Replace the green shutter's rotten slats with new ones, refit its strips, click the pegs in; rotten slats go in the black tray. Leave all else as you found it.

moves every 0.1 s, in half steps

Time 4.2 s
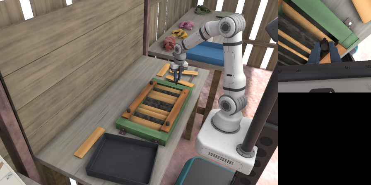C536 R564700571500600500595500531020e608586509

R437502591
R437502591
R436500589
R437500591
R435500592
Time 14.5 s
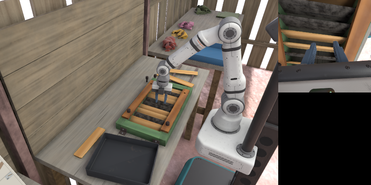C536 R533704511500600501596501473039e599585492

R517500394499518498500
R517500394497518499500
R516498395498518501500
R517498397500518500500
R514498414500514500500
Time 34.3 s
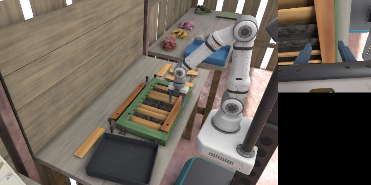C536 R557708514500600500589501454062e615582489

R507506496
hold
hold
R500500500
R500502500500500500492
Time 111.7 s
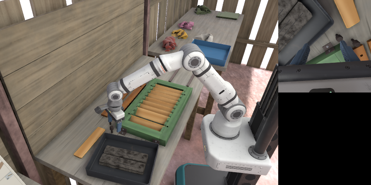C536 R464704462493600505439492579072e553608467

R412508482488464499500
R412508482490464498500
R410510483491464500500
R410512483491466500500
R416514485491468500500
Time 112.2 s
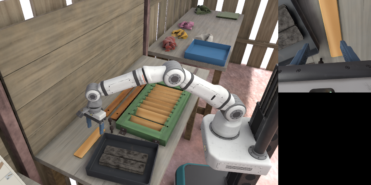C536 R440707457495600494416499555072e534630467

R440520488494478501500
R468522494496490502500
R487512497
hold
hold
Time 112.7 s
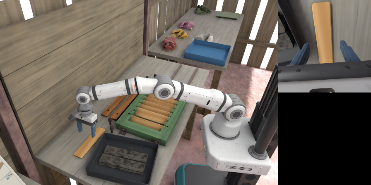C536 R432711455495599490411500545072e527646467

R500498500
hold
R500502500502500499494
R502510504504500498500
R505524506505500497500
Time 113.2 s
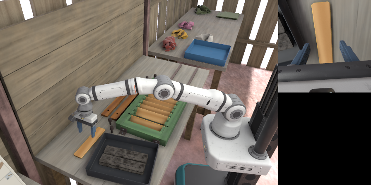C536 R432712456496600492411500546066e526647467

R509544509511500495500
R510560511515500494500
R506560508512500496500
R505548504
R503536501
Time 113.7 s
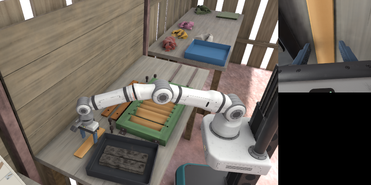C536 R433725458500600500411500546066e525651465

R500528500
R500514500
hold
R500500500
R500500500500500500471
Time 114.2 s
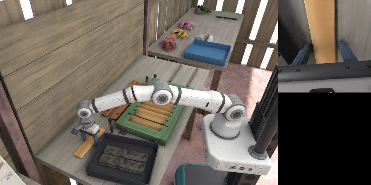C536 R433729458499600500411499546066e524653465

hold
hold
hold
hold
hold
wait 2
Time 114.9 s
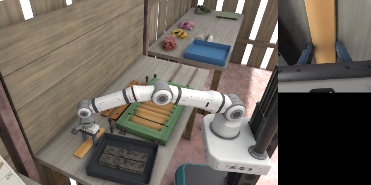C536 R433729458499600500411499546051e524653465

R503484501
R503464501
R503434501
R505414502
R518406509504506500500
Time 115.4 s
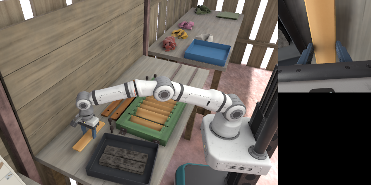C536 R434714458499600500411499546051e526647465

R534416518510516502500
R548446527513524504500
R558476533516528505500
R561494536518530504500
R561498536518532504500
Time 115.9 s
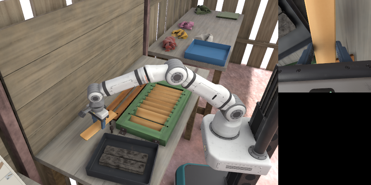C536 R448705466497599515425488565051e538624466

R561498536518532504500
R561498536519530506500
R561498536519530506500
R564498537516532505500
R564498537516532505500
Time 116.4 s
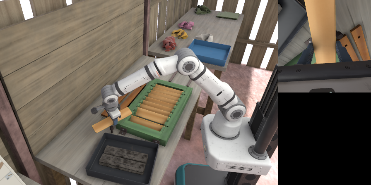C536 R465705476499595531449473581051e549611466

R563498535518532504500
R560496534519532506500
R561496536519530506500
R564498537518530504500
R565498534518532504500
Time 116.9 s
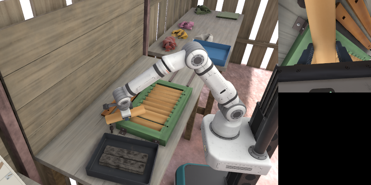C536 R482704486505589546476456587051e557604467

R562498533518532504500
R563496535519532506500
R565496534517532507500
R565496534516532505500
R565498534518532504500
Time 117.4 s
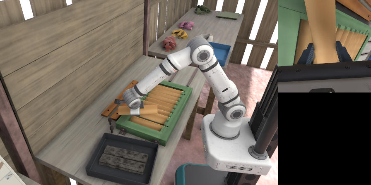C536 R500704495516581557504442581051e562599468

R565498534518532504500
R564498532518532504500
R564498532519530506500
R560512530516528505500
R554526526513526504500
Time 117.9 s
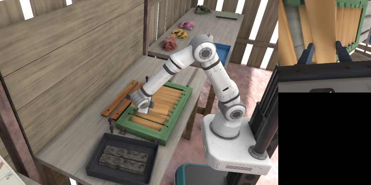C536 R517706504529572563529431566051e565597470

R533534517510516502500
R512534505
R502520499
hold
R500498500498500501500
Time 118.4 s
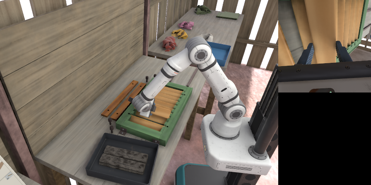C536 R520711505532570563532429563051e562600471

hold
R500500500
R500506500
R501514497
R500518496
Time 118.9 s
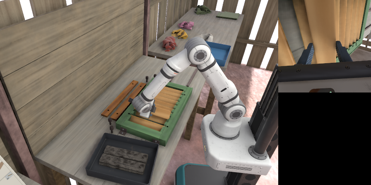C536 R520713505532571563532429563051e561601471

R499518494
R496516493
R495514489
R495514489
R495512491
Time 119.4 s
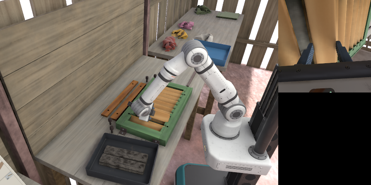C536 R518717502532571563532429563051e558603469

hold
hold
hold
R501502502502500499510
R501502502502500499505
R501502502500500500500
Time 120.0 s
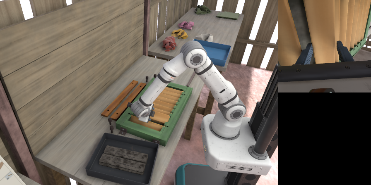C536 R518718502532570563532429563059e557604469

hold
R500502500495500503500
R500504500484500508500
R499506498473500514500
R499508498468500516500
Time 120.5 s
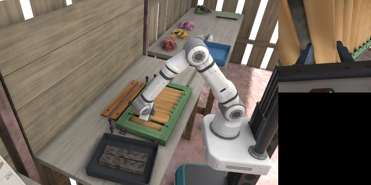C536 R518719502528579555536439570056e560601471

R500506496470500516500
R496496493473500514500
R493476486479500511500
R490450480482500509500
R487440484482504509504
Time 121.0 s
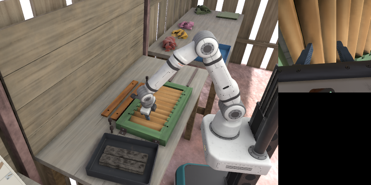C536 R517714499517592535542461582056e571594475

R484450499478512514500
R477470521480522513500
R472486537489530510500
R467498544495536507500
R466500547497538508500
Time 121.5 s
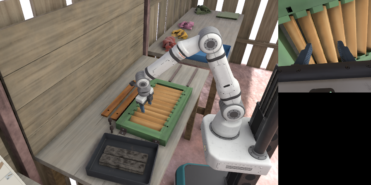C536 R510707505513597519562477575060e574592481

R465500550499538507500
R466500547499536507500
R466502547499536507500
R466500547499538507500
R466500547499538507500
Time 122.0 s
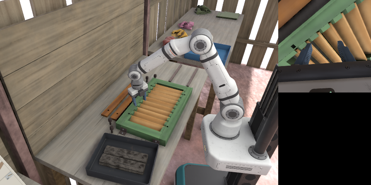C536 R501707518512598513586483548060e567597489

R466500547496538506500
R464500548497536508500
R464500548499536507500
R466500547499538507500
R464500548499538507500
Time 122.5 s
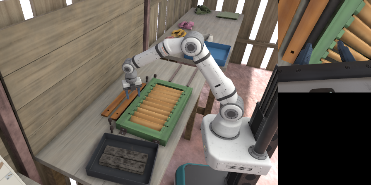C536 R491707531509599507598490515060e561604497

R464502548499538507500
R463500546499536507500
R466500547497536508500
R466500547497536508500
R464502548499538507500
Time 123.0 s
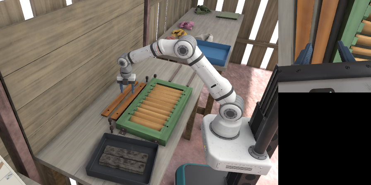C536 R481707544504600502598496480060e555612505

R462504549498538505500
R463522551498532505500
R465548550498526505500
R471558540500516504500
R482550525
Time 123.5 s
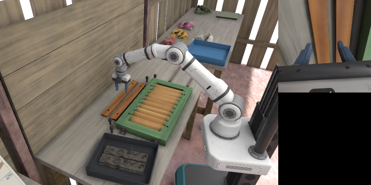C536 R472715557500600500589500455060e548625514

R492530511
R497514504
hold
hold
hold
R500506500500500500494
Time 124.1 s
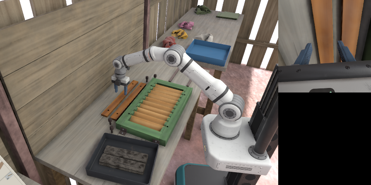C536 R471720558500600500589500455060e546628515

R500516500
R502528499
R502536499
R502532499
R502522499
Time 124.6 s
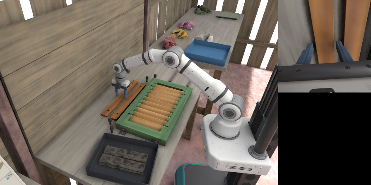C536 R471727558500600500589500455054e545631516

hold
R500502500
R500500500500500500475
hold
hold
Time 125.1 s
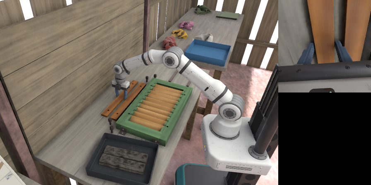C536 R471728558500600500589500455046e544632516

hold
hold
hold
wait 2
R500482500
R500462500
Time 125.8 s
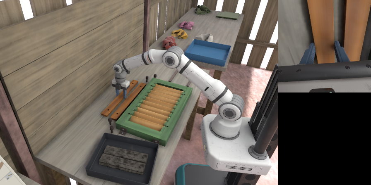C536 R471726558500600500589500455043e545631516

R504432498
R514414493
R546430476
R577460462
R593482454
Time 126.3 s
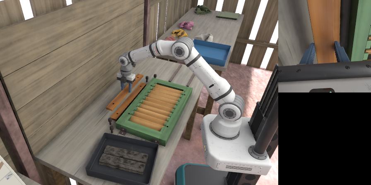C536 R483711552500600501589501455043e554616511

R599492451
R598498450
R598498450
R598498450
R599498451
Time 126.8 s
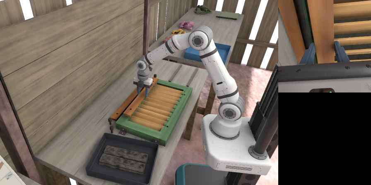C536 R509711539500600501589501455043e572598502

R599498451
R597498452
R596496451
R598496450
R598498450
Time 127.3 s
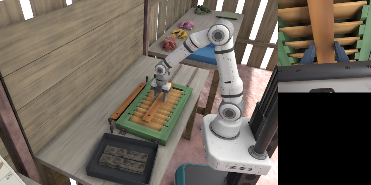C536 R536711525500600501589501455043e590587492

R597498452
R595498453
R591502453
R564518467
R536532482
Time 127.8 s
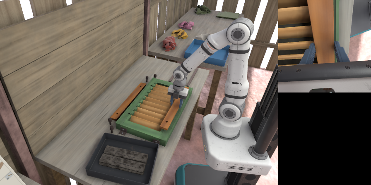C536 R557713514500600501589501455043e606582482

R512532494
R504522498
R500510500
hold
hold
R500502500500502500510
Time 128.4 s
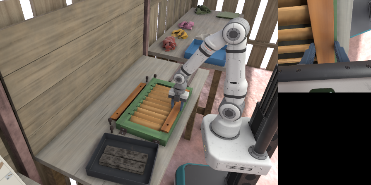C536 R558717513500600500589500455043e603583484

R500502500500502500509
hold
hold
R500492500
R500478500
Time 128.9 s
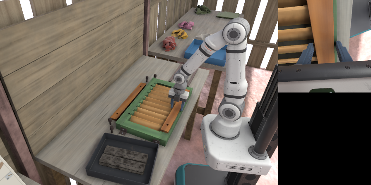C536 R558716513500600500589500454052e604583484

R488460506500500500508
R468446516
R445456528
R424478539
R409496547
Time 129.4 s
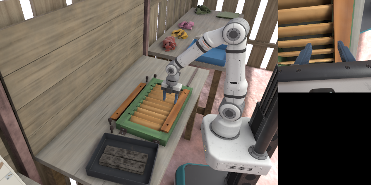C536 R545707520500600500589500454060e603583484

R406502549
R407502546
R407500546
R408500548
R408500548
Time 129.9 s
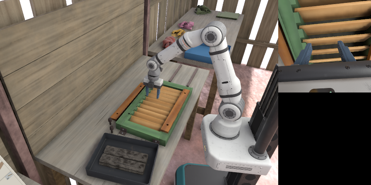C536 R519707533501600500589500454060e584590495

R408500548
R407500546
R408504548
R408508548
R418524542
